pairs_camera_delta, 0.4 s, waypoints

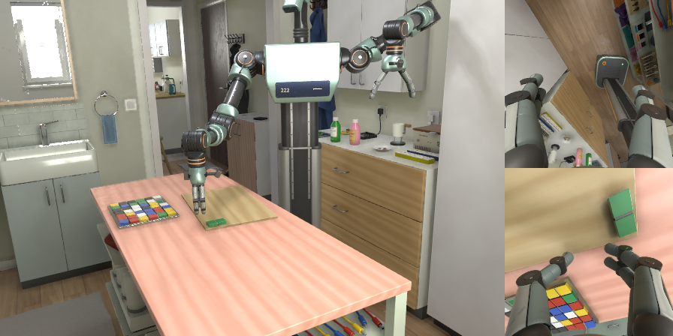R -182 134 1482, 4 96 27, 12 26 -96, 45, tips 0 -32 146, 12 31 147, -12 31 147. L 531 -278 1612, 4 96 26, -100 3 5, 126, tips 0 75 145, 12 -74 147, -12 -74 147. Base. Camera 564, -4 -96 -26

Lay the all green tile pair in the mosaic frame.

R: position x=+58 y=+21 z=-44 rotation rx=-1.1 ry=-18.4 rz=-5.0 grip=+1 thumb thumb_x=+0 thumb_y=+1 thumb_z=+0 index index_x=+0 index_y=+0 index_z=+0 middle middle_x=+0 middle_y=+0 middle_z=+0 | L: position x=+0 y=+0 z=+0 rotation rx=+0.1 ry=+0.0 rz=+0.0 | base forward=+0 left=+0 turn_left=+0.0
